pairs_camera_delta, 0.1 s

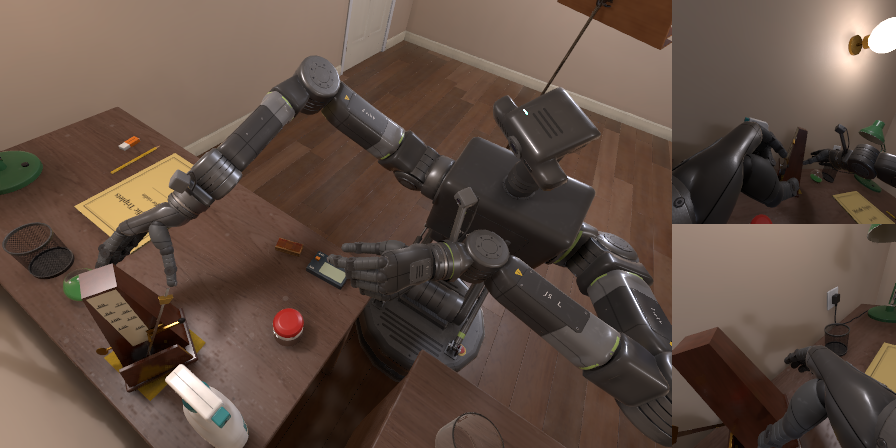R -345 90 562, -14 99 1, -99 -14 -7, 96, tips 16 -12 123, 21 105 124, 4 107 125, -13 107 122, -28 105 102. L 11 48 518, -90 -11 43, 44 -29 85, 20, tips 15 -22 124, 15 -71 125, 6 -43 74, -10 -40 66, -21 -39 60. Camera 1451, 12 -64 -76

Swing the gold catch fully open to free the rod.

R: position x=+3 y=+7 z=+17 rotation rx=-3.1 ry=+6.6 rz=+7.1 thumb thumb_x=+0 thumb_y=+0 thumb_z=+0 index index_x=+0 index_y=+0 index_z=+0 middle middle_x=+0 middle_y=-1 middle_z=+0 ring ring_x=+0 ring_y=+0 ring_z=+0 little little_x=-1 little_y=+0 little_z=+0 | L: position x=-1 y=+0 z=+1 rotation rx=+0.0 ry=+0.1 rz=-0.1 grip=+1 thumb thumb_x=+0 thumb_y=+0 thumb_z=+0 index index_x=+0 index_y=+0 index_z=+0 middle middle_x=+0 middle_y=-1 middle_z=+0 ring ring_x=+0 ring_y=+0 ring_z=+0 little little_x=+0 little_y=-1 little_z=-1
